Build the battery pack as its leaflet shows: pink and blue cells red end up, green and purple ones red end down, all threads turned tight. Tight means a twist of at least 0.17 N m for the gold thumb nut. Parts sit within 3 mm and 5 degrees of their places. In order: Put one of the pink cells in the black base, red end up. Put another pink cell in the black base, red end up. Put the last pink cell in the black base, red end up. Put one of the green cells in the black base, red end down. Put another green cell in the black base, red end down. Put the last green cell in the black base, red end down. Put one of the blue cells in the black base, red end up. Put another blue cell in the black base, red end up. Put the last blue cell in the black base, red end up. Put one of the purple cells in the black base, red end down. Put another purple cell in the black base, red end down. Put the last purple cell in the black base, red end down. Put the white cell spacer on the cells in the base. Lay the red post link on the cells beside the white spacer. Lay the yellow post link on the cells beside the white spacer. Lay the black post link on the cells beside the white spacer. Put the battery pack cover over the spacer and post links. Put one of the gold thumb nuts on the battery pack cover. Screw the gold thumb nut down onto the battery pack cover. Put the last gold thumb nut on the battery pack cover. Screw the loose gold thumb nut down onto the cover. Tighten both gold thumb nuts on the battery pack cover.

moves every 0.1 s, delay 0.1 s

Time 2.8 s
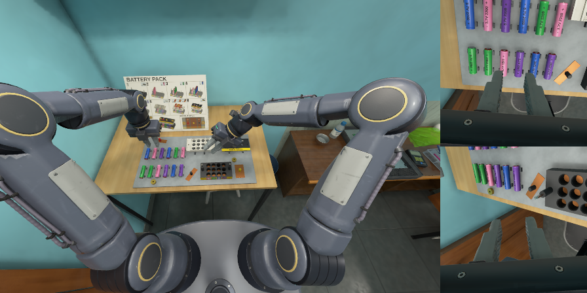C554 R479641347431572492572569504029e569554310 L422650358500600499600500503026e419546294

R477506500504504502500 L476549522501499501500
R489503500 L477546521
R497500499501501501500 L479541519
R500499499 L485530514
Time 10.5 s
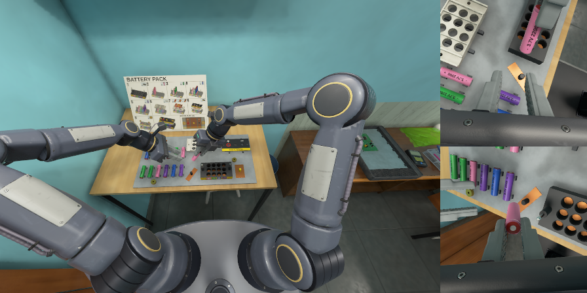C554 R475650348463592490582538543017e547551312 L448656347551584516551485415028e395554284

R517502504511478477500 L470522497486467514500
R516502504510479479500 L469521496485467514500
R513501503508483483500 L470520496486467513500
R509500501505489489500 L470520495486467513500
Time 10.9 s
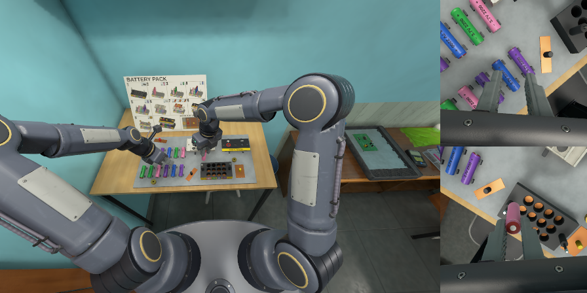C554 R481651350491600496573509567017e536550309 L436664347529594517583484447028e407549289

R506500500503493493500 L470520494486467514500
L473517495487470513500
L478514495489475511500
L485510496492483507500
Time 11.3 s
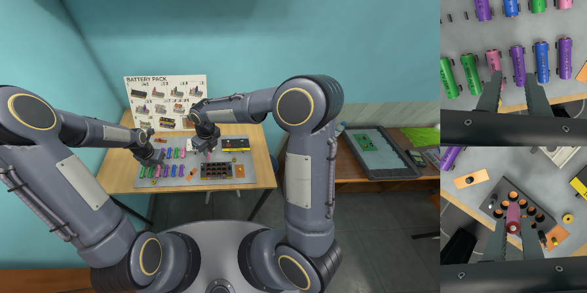C554 R483651350500600500567500574017e534550309 L423673345504600504600496495028e418549299

L491506496495490504500
L496502498498495502500
hold
hold
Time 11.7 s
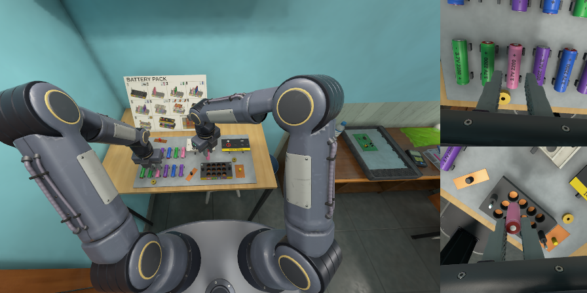C554 R483651350500600500568500574017e534550309 L421675344500600500600500505028e420550302

R500509499 L501505499
R500519500 L501511499
R501529500 L501516499
R501532499 L501517500
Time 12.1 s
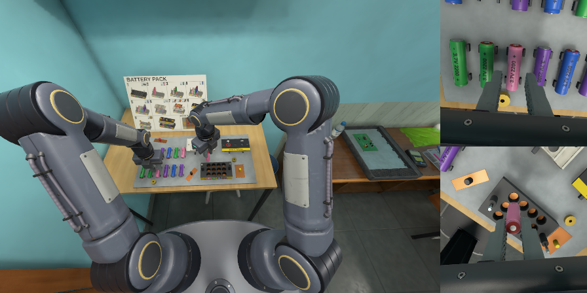C554 R482657350500600500568500574017e532552311 L421678344500600500600500505028e420553305

R501530499 L501515499
R500524499 L500511499
R501518499 L500505499
R501515499
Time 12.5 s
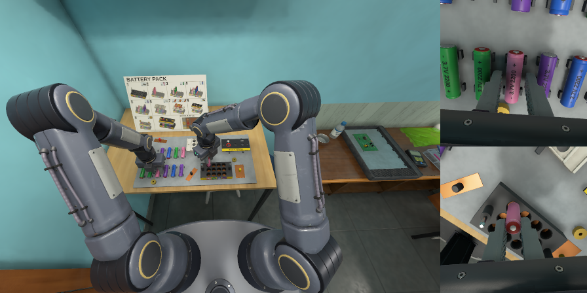C554 R483669350500600500568500574017e528557315 L421685344500600500600500505028e420556308

R501509499
hold
hold
R501500500500500500510 L501499499501500500472
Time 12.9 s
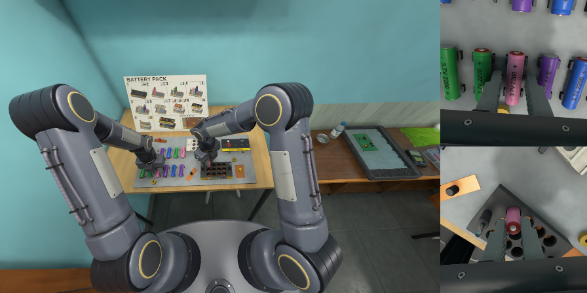C554 R482672350500600500568500574017e527558316 L421684344500600500600500505028e420556308

R501500500500500500506
hold
R501500499501500500500
hold
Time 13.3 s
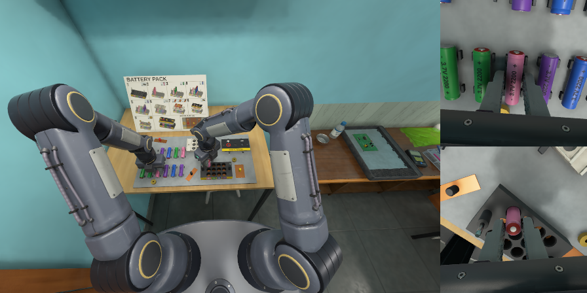C554 R483672350500600499568500574027e527558316 L421684344500600500600500505017e420556308

R500498499
R500493499 L501495500500501500500
R500485499500501501500 L502486500499502500500
R498476498498505505506 L509477500499509498500
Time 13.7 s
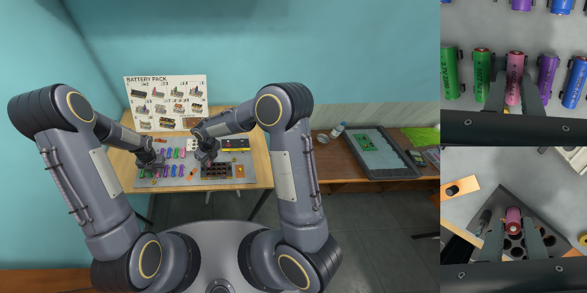C554 R482669350500600500568500573023e528557315 L421682344500600500600500503017e420554306

R495468496494513513500 L519473500499521494500
R492467495491519519500 L528475500500531490500
R491469495489523523500 L533477501501536486500
R490473495489525525500 L535480502504535484500
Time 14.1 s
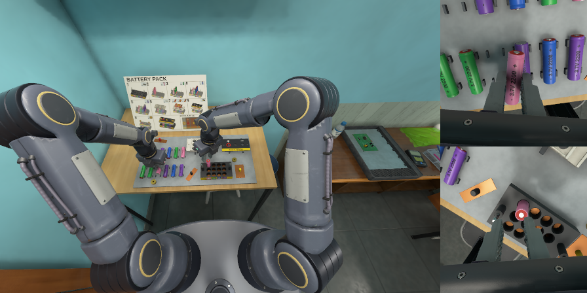C554 R479656349475596492581525554029e542553314 L431672344513599497593487464017e414551299

R489474495488526526500 L536480502506534481500
R489476495489524525500 L536480502508532480500
R491478497489522523500 L536480502511531479500
R493481498491519518500 L536480502515530479500
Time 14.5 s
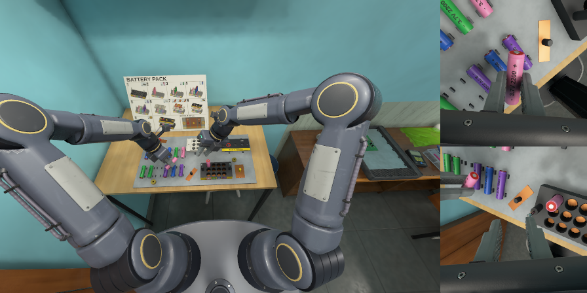C554 R474646347440580493578560517029e560553313 L446664346539592496559472424017e404555296

R495486499494513513500 L536480502518528479500
R497492498497507508500 L534480503520526480500
R499497499 L531481503521524482500
R500499499500501501500 L526484502520519485500
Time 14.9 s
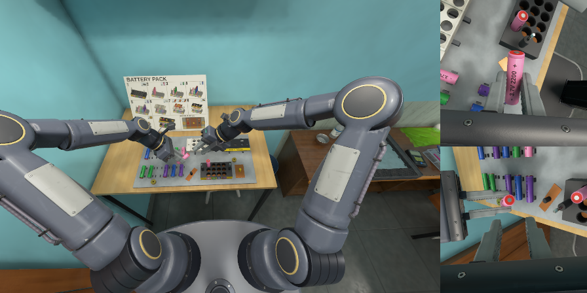C554 R473642347430571497571571503029e566555312 L459657347560580500523483404017e393561293

L519488501516514489500
L511493500509508494500
L505496500504503497500
hold
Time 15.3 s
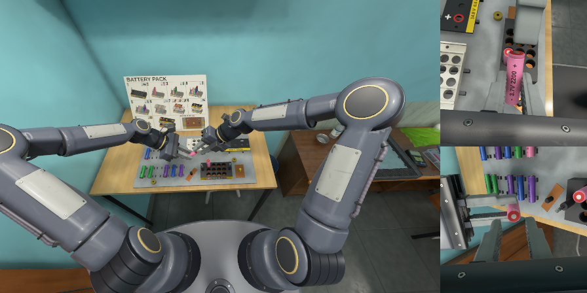C554 R473642347429571497571571503029e567555312 L466652348570571503504500400017e389566293

hold
hold
R495505499
R490510499
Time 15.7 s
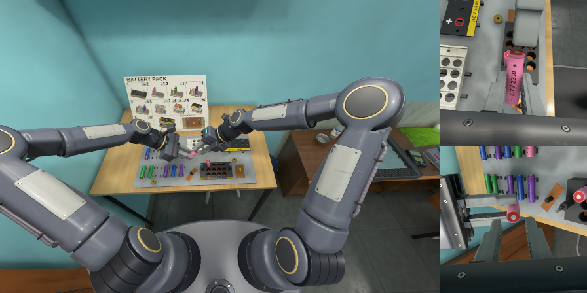C554 R471644347429571497571571503029e566555313 L466652348571570503504500400017e388566292

R488512499
R490510499500500499471
R494506499
hold
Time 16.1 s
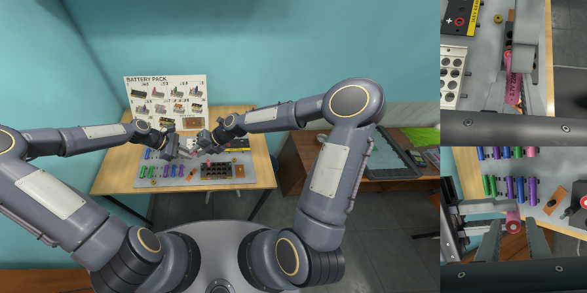C554 R468648347430571497571570503029e562558316 L466652348571570503505500400017e389566292

hold
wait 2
L501500499500500500512
hold
hold
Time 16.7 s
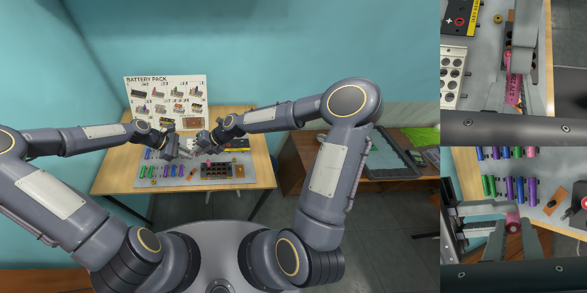C554 R468648347430571497571570503017e562558317 L466652348571570503504500400017e389566292

hold
hold
hold
R501498499 L499498499
R502495498501498498500 L493493499499499501500
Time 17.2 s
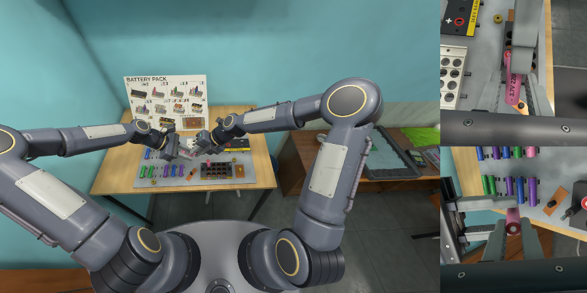C554 R468647347430572497571570503017e562558316 L465652348571571503505500400029e389566292

R504491498503495495500 L487490501498496502497
R508494496506488489500 L484495506495487506500
R512500495508483483500 L485505512491477509500
R515505495509479479500 L488513516488471512500
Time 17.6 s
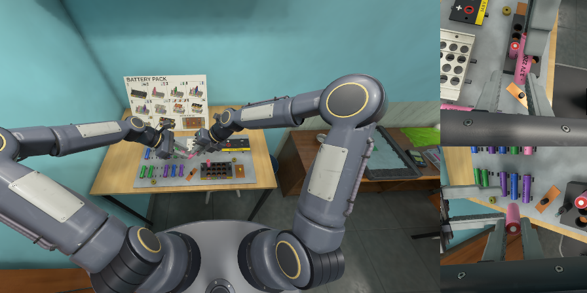C554 R471646346446584492580554524017e556552312 L459652352562578511529491405026e392560289

R517507496510477477500 L489519517486468513500
R519508496511476476500 L490520517486467514500
R518507496511476476500 L491520516486467514500
R517506497510478478500 L491519516486467513500
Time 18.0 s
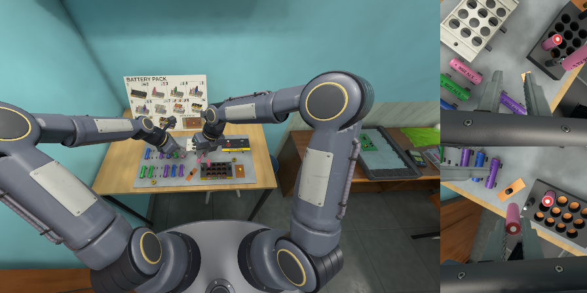C554 R478649344476597492580524555017e543548308 L455660358541589517566484427026e407553296

R515505498509481481500e478499496 L490520515486467513500
R511503498507486486500 L490520514486467514500
R507502498504490491500 L491519513486467514500
R504501498502495495500 L492517512487469513500
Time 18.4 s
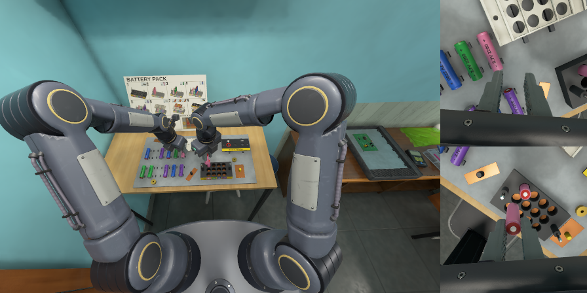C554 R483651344499600500568501573017e536547306 L450669365513599510596490475026e427552307

L492515510489473511500
L494512507492479509500
L496507504494486506500
L499503502497493503500
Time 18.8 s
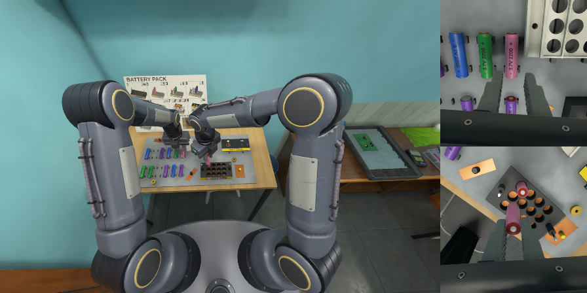C554 R483651344500600500568500574017e535547306 L447674368500600500600500503026e440557315

hold
hold
hold
R500509500 L500505499
R500519500500500501500 L500511499500499500500
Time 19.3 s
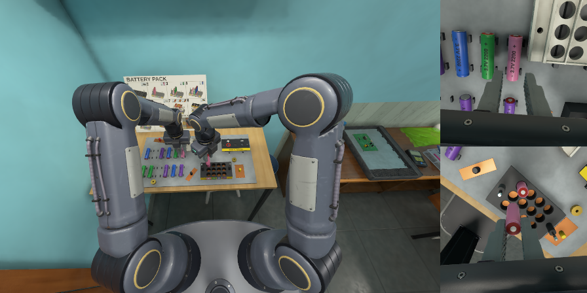C554 R483651344500600500568500574017e534548307 L447674369500600500600500504026e441558316

R500529499 L500516499
R501533499 L500517499
R500530499 L500516499
R500523499501500500500 L500511499
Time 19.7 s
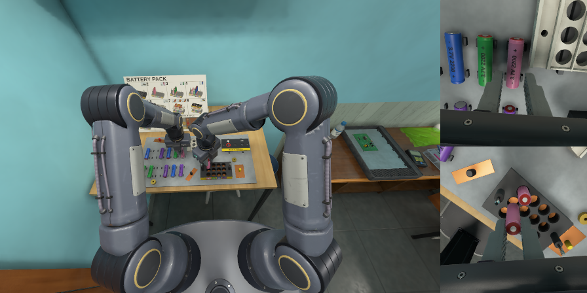C554 R483665344500600500568500574017e530553312 L447682368500600500600500505026e441562319

R501519499 L501506499
R501515499
R500508499
hold
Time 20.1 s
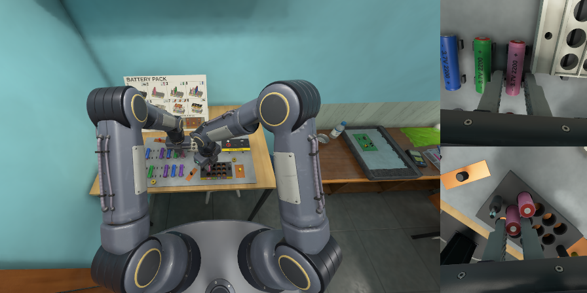C554 R483672344500600500568500574017e528556314 L447683368500600500600500505025e441563320

hold
R501499499
R501499499500500500510 L501500499500500500475
R501499499500500500506
hold
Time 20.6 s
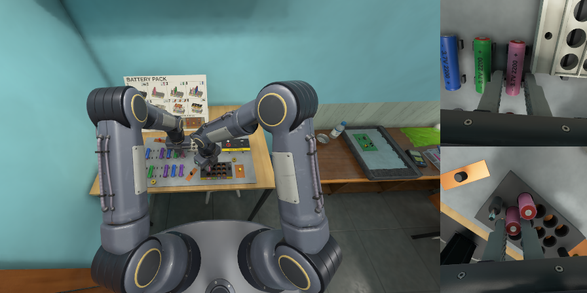C554 R483672344500600501568500574017e528556314 L447683368500600499600500505018e441563320

hold
hold
hold
R500498500 L500498499
R500491500499501501500 L501491499501501500500
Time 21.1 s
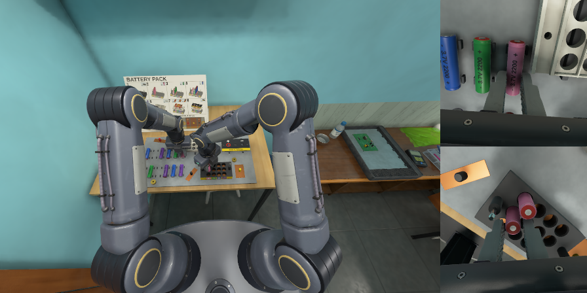C554 R483671344500600500568500574023e528556314 L447683368500600500600500504017e441563320

R499482499498503504507 L502481498500505499500
R496475499496510510500 L505475492500516496500
R492472500493517517500 L508474486499528492500
R490472501490522522500 L510477484500534488500
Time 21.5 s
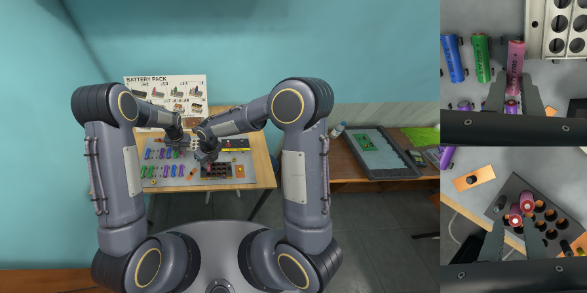C554 R481662344486599495576514563027e537553313 L449674366506600499598494482017e435558315

R489472502489524524500 L511481483502535485500
R489472502488524524500 L512482483505534483500
R489472502488524524500 L512482483507532482500
R490473503489523523500 L513482483510531480500
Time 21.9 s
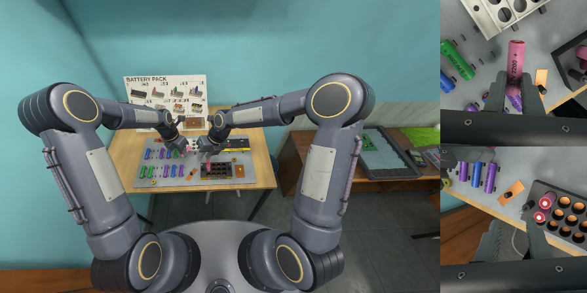C554 R475649346446584492581554524030e556553313 L455666358531595497569475433017e418556307

R491476503491520520500 L513482483512530479500
R493482503493515515500 L512481483516530479500
R496488502496509510500 L512481484519528479500
R498494500498504505500 L511482485521525481500
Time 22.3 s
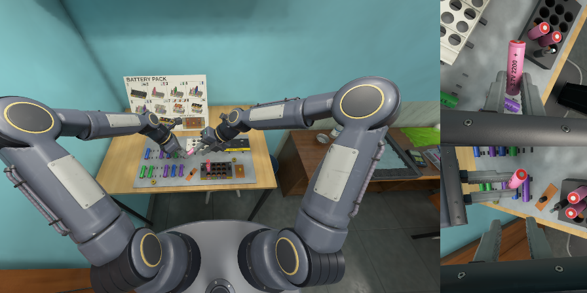C554 R473643347431572496572569505030e566555313 L459659352554584499533478408017e401559299

R500497499 L510483486521522483500
L508487489516516488500
L506492493512511492500
L503496497506506496500
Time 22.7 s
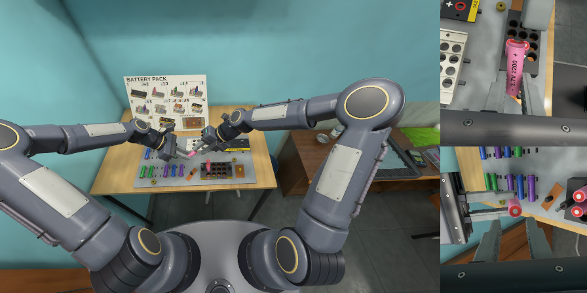C554 R473642347430571497571571503030e567555313 L463654348570571503505499400017e390564292

L501498498502502498500
hold
hold
R495505499
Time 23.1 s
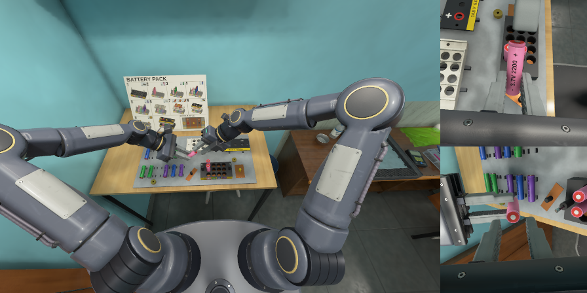C554 R473643347430571497571571503030e567555313 L463653348571571503504500400017e389564292

R489510499
R487512498
R489511498500500500470
R494506498
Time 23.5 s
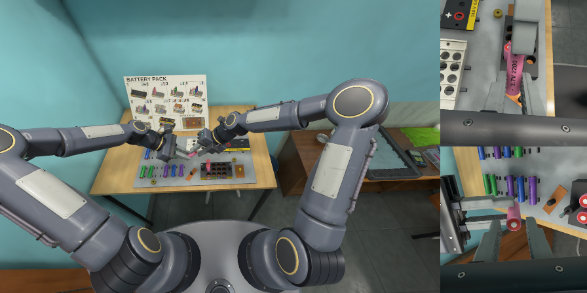C554 R468648347430571496571570503027e564558317 L463653348571571503504500400017e390564292

R498502499
hold
L501499499500500500512
hold
hold
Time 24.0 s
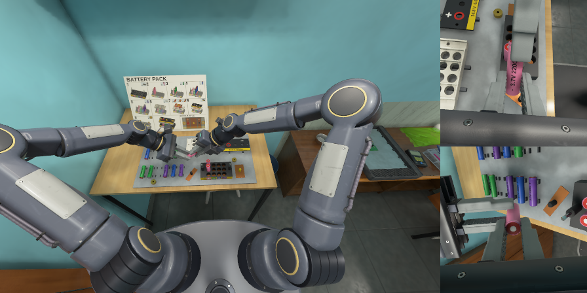C554 R467648347430571496571570503017e563559317 L463653348571571503504500400017e389564292

hold
hold
R501499499
R501499499501500499500 L500499499
